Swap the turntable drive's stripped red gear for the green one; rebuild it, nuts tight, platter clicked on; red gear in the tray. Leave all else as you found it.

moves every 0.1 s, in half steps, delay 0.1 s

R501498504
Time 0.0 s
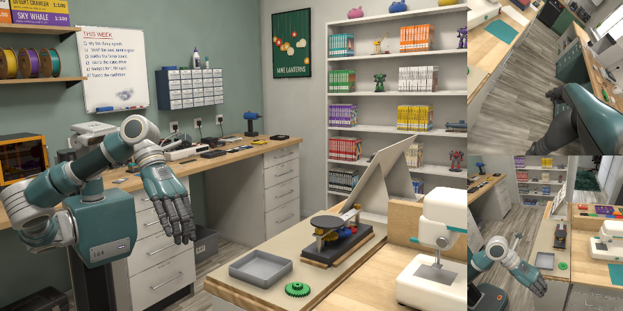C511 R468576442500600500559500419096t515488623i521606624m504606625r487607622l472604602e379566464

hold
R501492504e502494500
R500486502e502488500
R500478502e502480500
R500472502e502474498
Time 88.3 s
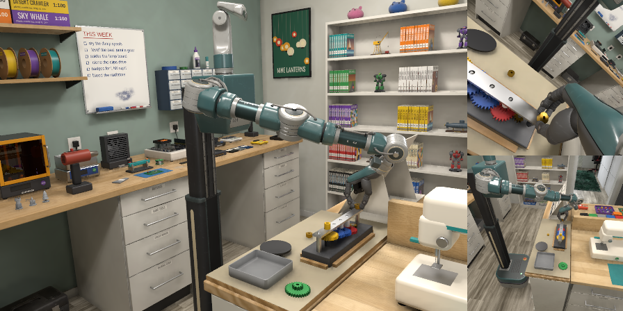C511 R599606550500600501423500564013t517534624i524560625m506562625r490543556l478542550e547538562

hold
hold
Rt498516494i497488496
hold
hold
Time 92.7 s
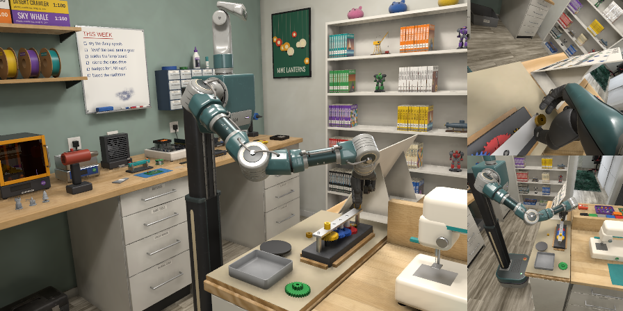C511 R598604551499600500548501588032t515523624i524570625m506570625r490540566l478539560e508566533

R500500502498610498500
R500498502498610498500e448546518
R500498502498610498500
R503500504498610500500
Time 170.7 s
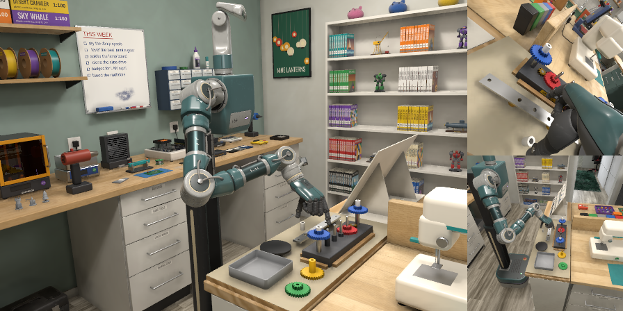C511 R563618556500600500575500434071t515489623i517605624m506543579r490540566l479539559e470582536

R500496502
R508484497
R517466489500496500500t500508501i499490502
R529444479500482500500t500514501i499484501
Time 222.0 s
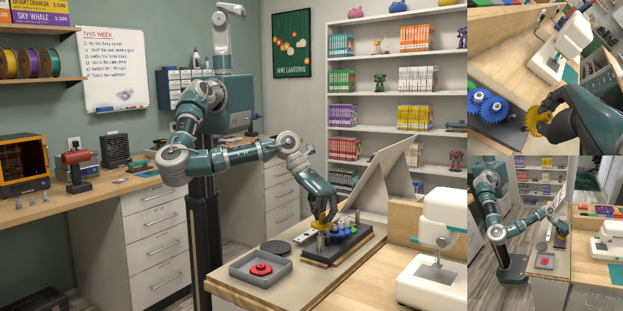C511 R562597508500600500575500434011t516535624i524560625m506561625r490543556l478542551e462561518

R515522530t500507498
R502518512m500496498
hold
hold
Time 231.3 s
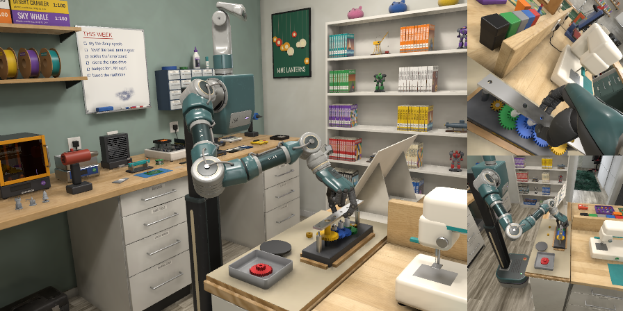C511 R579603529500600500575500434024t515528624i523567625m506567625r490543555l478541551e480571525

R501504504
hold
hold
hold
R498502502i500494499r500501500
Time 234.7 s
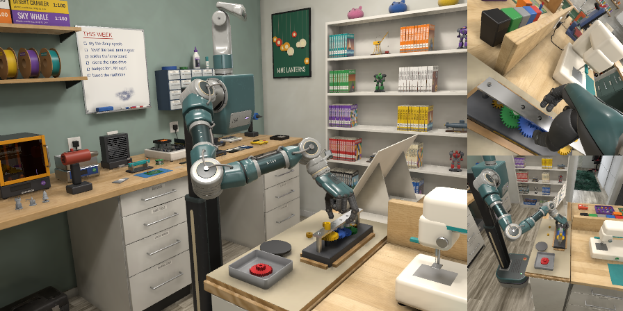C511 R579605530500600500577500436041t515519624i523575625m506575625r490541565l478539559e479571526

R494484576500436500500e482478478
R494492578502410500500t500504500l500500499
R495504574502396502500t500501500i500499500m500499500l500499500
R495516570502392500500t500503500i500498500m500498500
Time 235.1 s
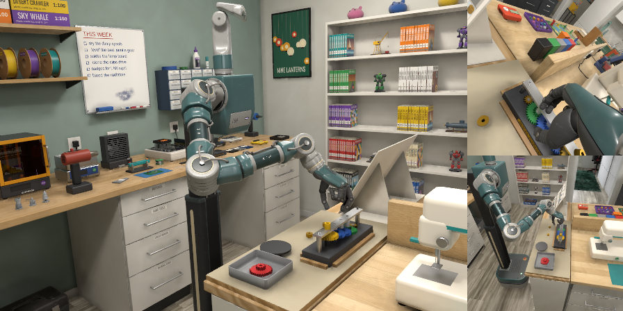C511 R578604546499600499600501491032t515524624i524571625m506571625r490540566l479539559e476566521

R496528565502392500500t500499500i500499500m500499500
R497538557502394500500t500499500
R498546553504396499500i500501500m500501500
R498552551504400499500
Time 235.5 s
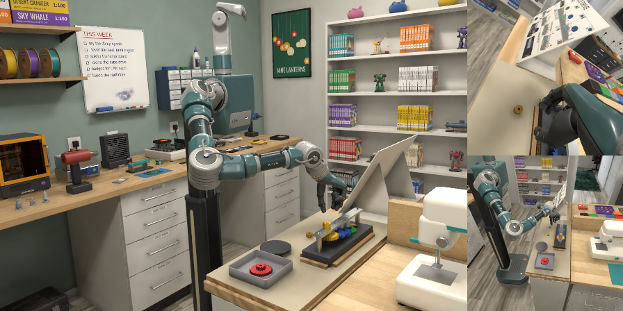C511 R577612558499600499577501564032t515523624i524570625m506570625r490540566l479539560e482562519

R498548549502418498500l500501500
R498538541502450498500
R496526527500478500500
R496512513
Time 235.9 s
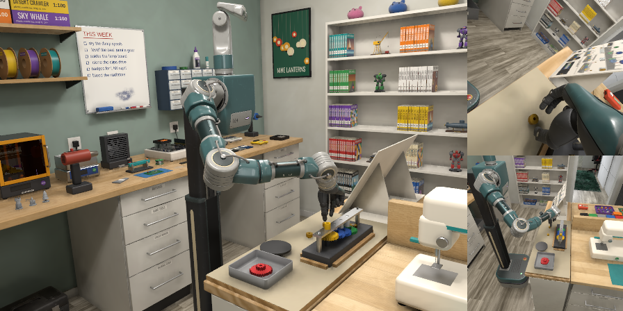C511 R577620566500600500545500589033t515523624i524571625m506571625r490540566l478539560e490565523

hold
hold
hold
R500512500
R498526500
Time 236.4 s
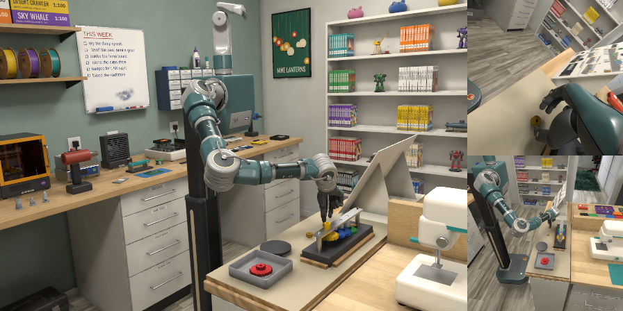C511 R576621566500600500545500589033t515523624i524571625m506571625r490540566l478539560e490566523

R496530501
R498524502
R498514502
hold
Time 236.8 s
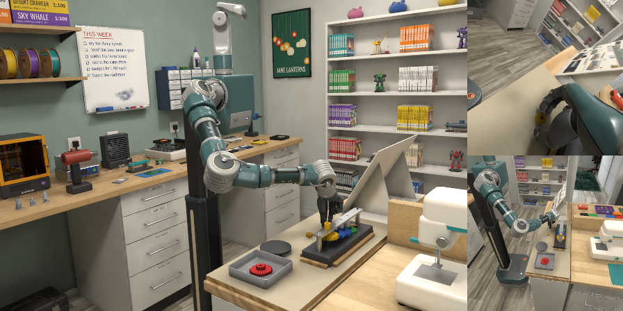C511 R576627565500600500545500589033t515523624i524571625m506571625r490540566l478539560e490567525

hold
Rt500503500i500498500m500498500
Rt500508500i500492500m500492500
R500500502t500512500i500488500m500488500
Rt500502500i500499500m500499500
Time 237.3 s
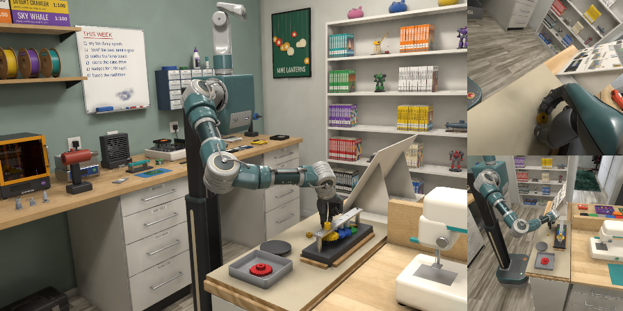C511 R576627566500600500545500589023t515528624i524566625m506566625r490540566l478539560e490567525

Rt501506498i499498499m500498499r500500498l501500498
Rt501510497i499498499m500497498r500500497
Rt501512497i499494499m500494498r500500497l501500497
Rt500509498i500494499m500494498r500500497
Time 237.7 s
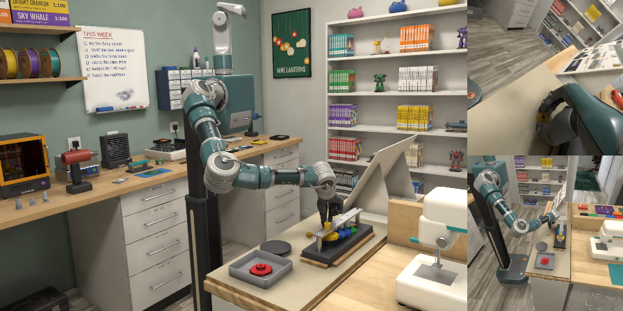C511 R576627565500600500545500589015t516533623i523563625m506563625r490540564l479539558e490567525

Rr500500497l500500498
Rr500500497l500500498
Rt501509497r500500497l500500498
R500498502r500501497l500501498
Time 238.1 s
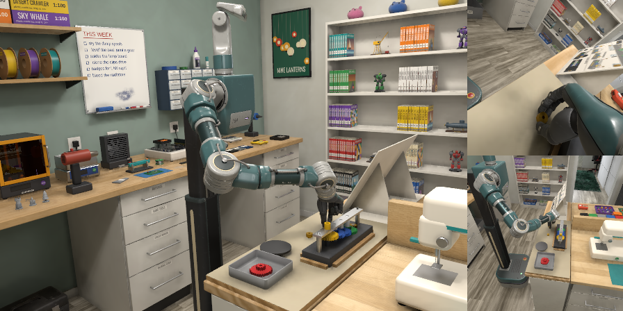C511 R576627565500600500545500589015t515533624i524562625m507563625r490540561l479540555e490567525

R500484502
R504468501500496500500r500501498l500501498
R519448493500478500500
R536436486500454500500
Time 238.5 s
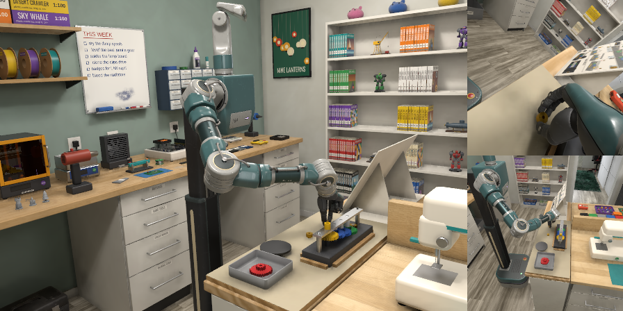C511 R577623565500600500542500591014t515533624i524562625m507563625r490541558l478541553e492565524

R546432485500428500500r500501498l500501498
R548434484500408500500
R548436482502398500500
R548440482502398500500r499502499
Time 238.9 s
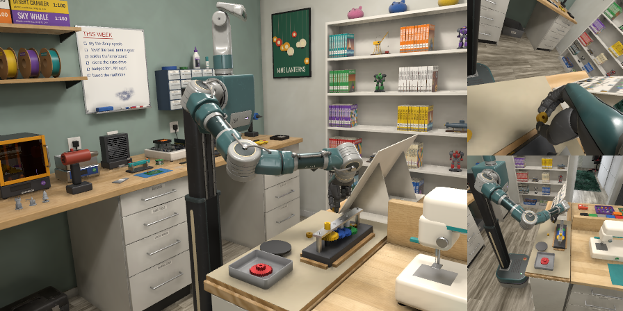C511 R586609561500600500487500599014t515533624i524562625m507563625r490542556l478542551e517554530

R546458483500412500500
R546474483498428500500
R540484484498442500500e595436590
R531490489498464500500
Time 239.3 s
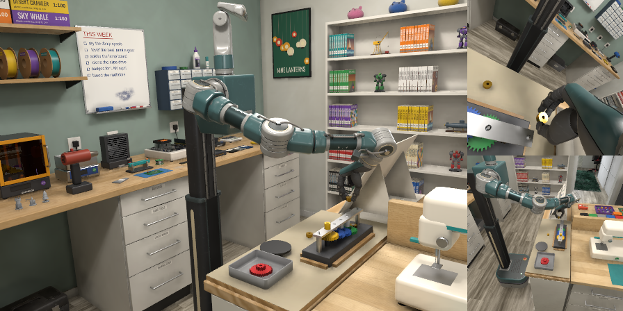C511 R597601557500600501433499574014t515533624i524562625m507563625r490543555l478542551e539541546

R521494493498484500500
R515500496498492500500
R508496497498494498500e548474602
Re529484568
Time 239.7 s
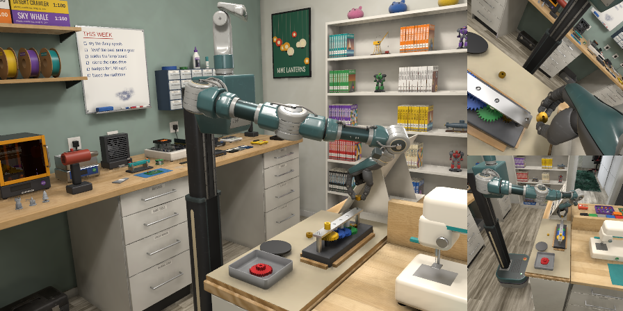C511 R602600554500600501423499564014t515533624i524562625m507563625r490543555l478542551e549534565

hold
hold
Rt502509498
hold
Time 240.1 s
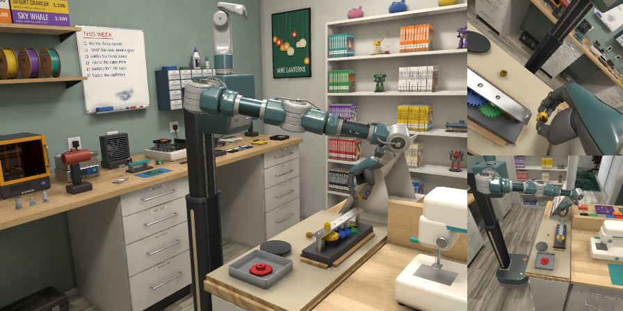C511 R602600554500600500423500564014t515533624i524562625m507563625r490543555l478542551e550534568

hold
hold
hold
hold
R488504498500500500500e478516435
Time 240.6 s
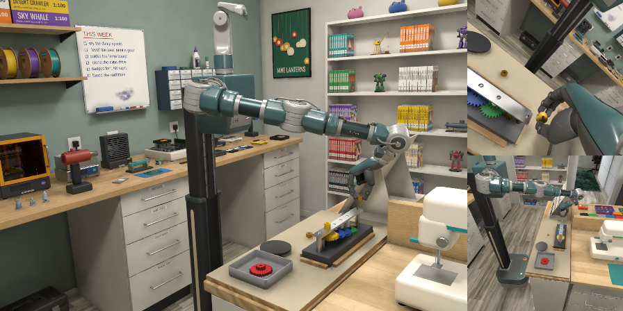C511 R602600554500600500423500564014t516533624i524562625m507562625r490543555l478542551e550534568

R480508491e465524408
R479508481e469522434
R478514487e487514472
R485512494e492508487
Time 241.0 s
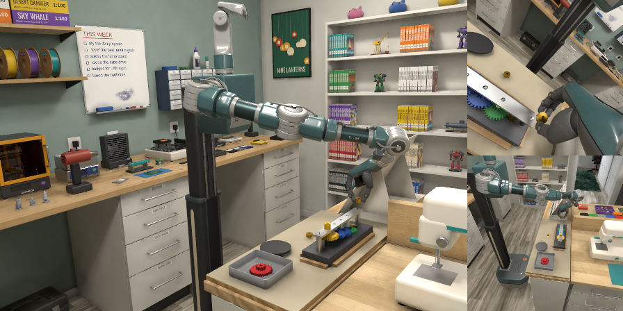C511 R600602551500600500423500564014t516533624i524562625m507562625r490543555l478542551e544538554

R490506502
hold
hold
R498498502
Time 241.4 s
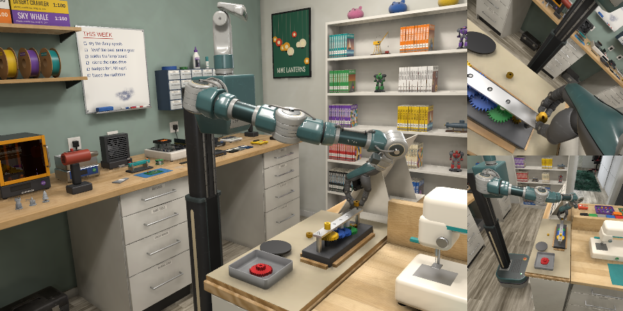C511 R598604551500600500423500564014t516533624i524562625m507562625r490543555l478542551e543539552

R500498502
R501500504i499495498m500496499
R497504505
R495506505
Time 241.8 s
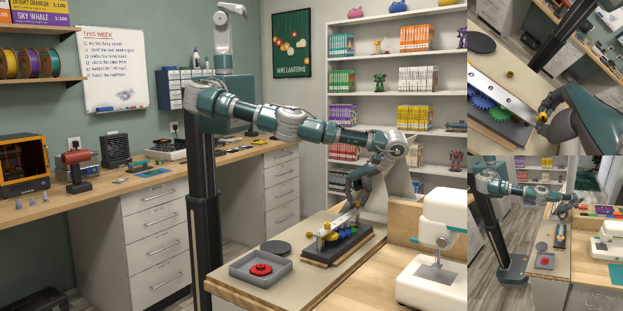C511 R599604551500600500423500564014t516533624i524562625m507562625r490543555l478542551e544538555

R494506503
R496506503t501506498i499497499m499497499
R495506505
Ri499496499r500500501
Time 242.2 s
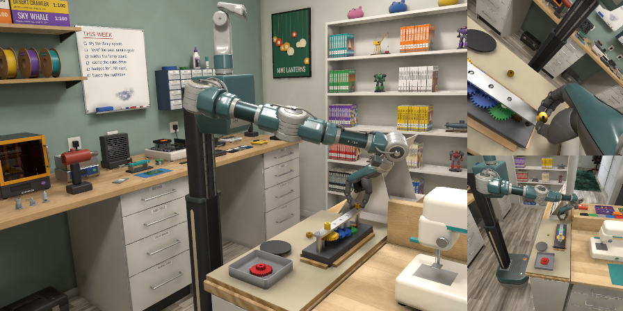C511 R599605551500600500423500564015t516533624i524562625m506562625r490543555l478542551e545538558

R494502503t500508498i499495499m500497499
Rt501509498
Rt501510498i499495499
Rm500497499r500500499
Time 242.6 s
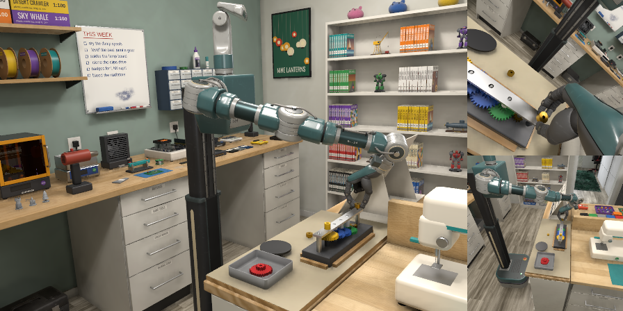C511 R599606551500600500423500564014t516533624i524562625m506562625r490543556l478542551e546538558

Ri499494498
R495500505
hold
R495500507
R495502507
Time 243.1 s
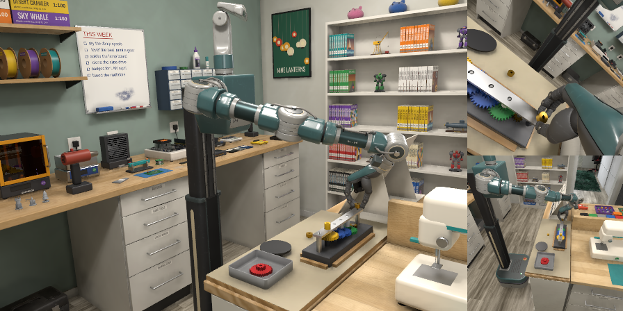C511 R599606551500600500423500564014t516533624i524562625m506562625r490543556l478542550e545538557

hold
hold
R495502507500516500500t500512496i499494498m500496498
R495504505500536500500t501518493i498491497m500493497
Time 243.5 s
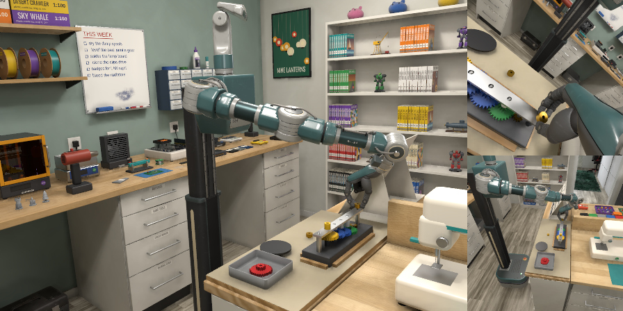C511 R599606551500600500424500565014t516533624i524562625m506562625r490543556l478542550e544539555

R495504505500564500500t501519493i498490497e451520421
R495502507500590500500t502520493i498489497m500492498
R495502507500604500500
R495504507502608500500e397536409
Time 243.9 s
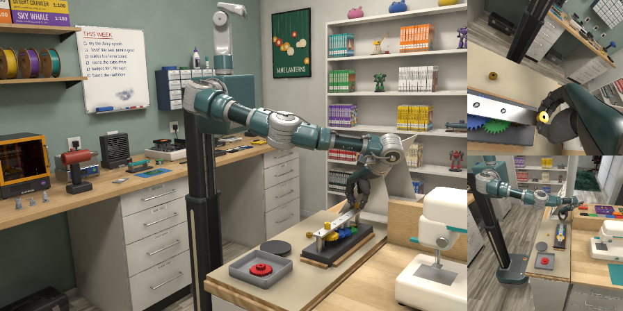C511 R599606550500600499466501594012t514534624i524561625m506561625r490543556l478542550e529545536

R497504507502608500500
R497504507500608500500
R499504506500604500500t505520493m500493497
R499504506500600500500
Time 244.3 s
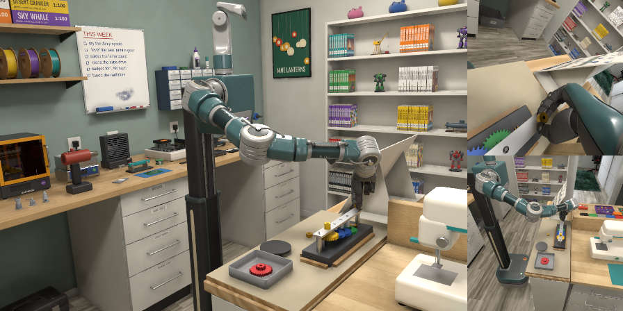C511 R599606551500600499542501591012t513533624i524560625m506560625r490543556l478542550e509549522

R499504506500594500500
R499506506500586498500e451512483
R499506506500582498500
R499506506500582500500
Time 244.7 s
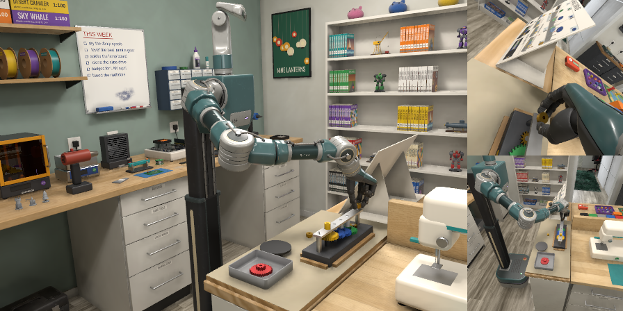C511 R599606551500600499589500546012t514533624i524560625m506560625r490543556l478542550e499551518

R499506506500584500500e488532512
R499506506500590500500t506520493
R499506504498600500500
R499506504498606500500
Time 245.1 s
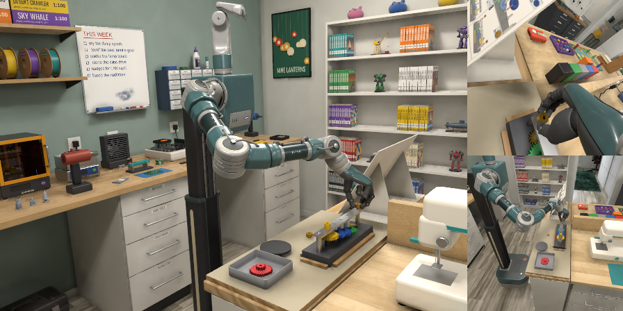C511 R598606551500600500599500484012t514533624i524560625m506560625r490543556l478542550e499559522

R499506504498608500500
R501504504498608500500e562536563
R501504504498608502500
R501504504498608502500
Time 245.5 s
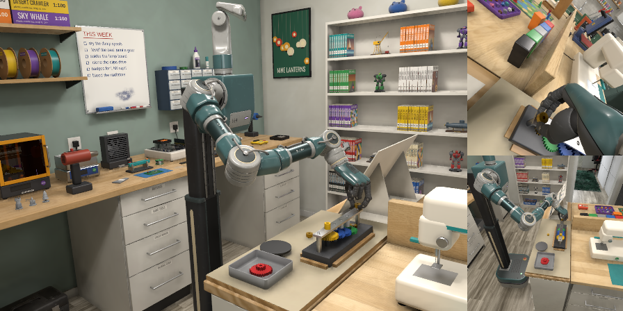C511 R599606551500600501559500419012t514533624i524560625m506560625r490543556l478542550e511567535

R499504504498608500500t506521492e569514580
R499504504498590500500e562492557
R499504506498562502500e554452510
R498504502498534502500e538440482
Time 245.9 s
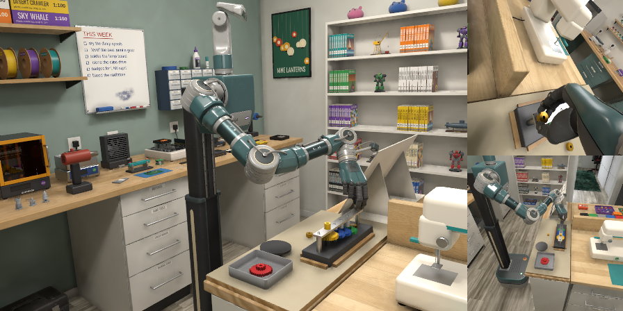C511 R599606551500600501494501400012t515534624i524561625m506561625r490543556l478542550e524564545

R498504500498516500500t505519493i497488495m500492496
hold
hold
Rt504519493i498489496m500493497
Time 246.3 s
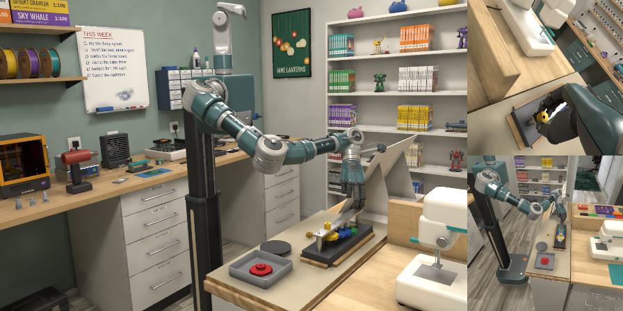C511 R599606551500600499483499401012t516534624i524561625m506560624r490543556l478542550e527560544

Rt502509497i499495498m500497499e501492496
Rt499500500i500500501m500500501
Rt500499500i500501500m500501500
Rt500499500i500502500m500502500
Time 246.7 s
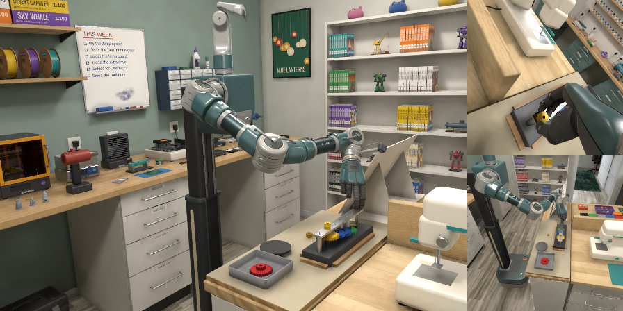C511 R599606551500600500483500401015t515532624i524562625m506561625r490543556l478542550e527559543

Rt500499500m500503500
Rt500498500i500503500m500504500
R498498502t500492500i500507500m500507500r500499502l500499501
Rt500492500r500498506l501498505
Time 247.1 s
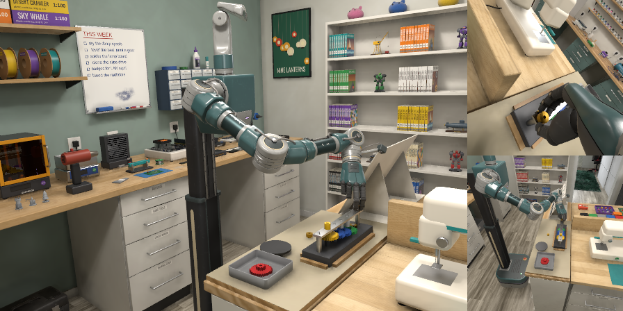C511 R599606551500600500483500401020t515530624i524565625m506565625r490543556l478542550e527559543

Rt500494500r500499505l500498504
Rt500498500r500499503l501499506
Rr500498504e503490495
Rl501500504
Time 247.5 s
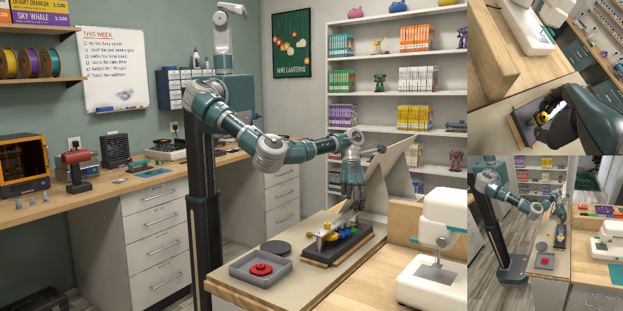C511 R598606551500600500483500401032t515523624i524570625m506570625r490541561l478539556e527558543

R498492500500490500500r500499503e501478482
R498484500500474500500r500500502e495468466
R500484498502448500500e478464449
R500492500502418500500r500501501e458468436
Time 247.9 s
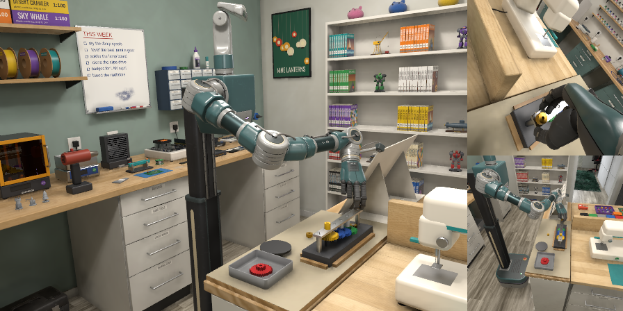C511 R599604551500600500497500400032t515523624i524570625m506570625r490539565l479539559e525553536

R498498500502400500500e441474430
R496500503502396500500
R498500502500394500500
R500498502500394500500
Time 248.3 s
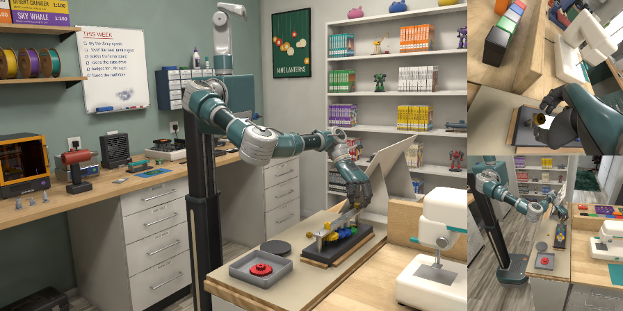C511 R598604551499600500563501423032t515523624i524570625m506570625r490540566l479539559e511547522

R501498504502396500500
R501500504504398497500e452462463
R500498502504404497500
R502498500502418498500
